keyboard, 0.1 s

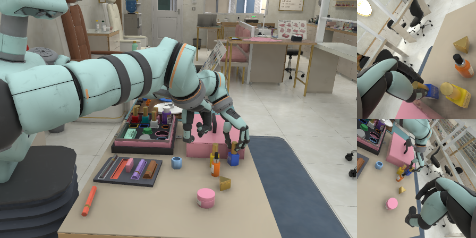R 43 274 604, 0 100 0, 61 0 79, 11, tips 14 23 90, 15 56 92, 5 37 62. L 174 405 850, 0 100 -1, -83 1 55, 11, tips 13 -25 104, 18 -48 106, 4 -50 106. Base. Camera 466, 1 35 94, 100 -2 0

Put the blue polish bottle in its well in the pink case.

R> x1 L> r9 x11
